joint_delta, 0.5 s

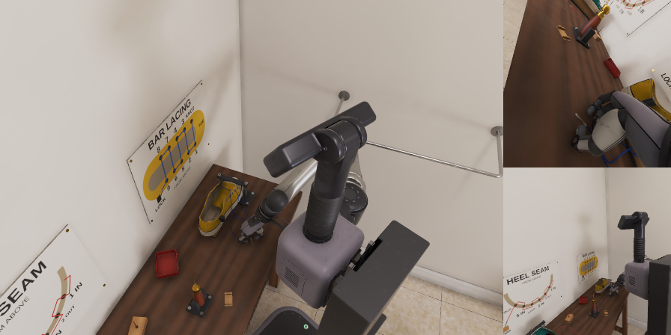R joints 94 60 47 135 38 28 -145, 318 -54 0, 0 0 -100, 43 90 0, 13, tips 14 21 90, 14 58 91, 6 36 62, -8 34 55. Torso joints 746. Base. Camera -161 426 1098, 48 -49 -73, -71 -71 0

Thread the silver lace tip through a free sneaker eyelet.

R526492486485533483482501t500500500i500500500m500501499r500500500 B500500500
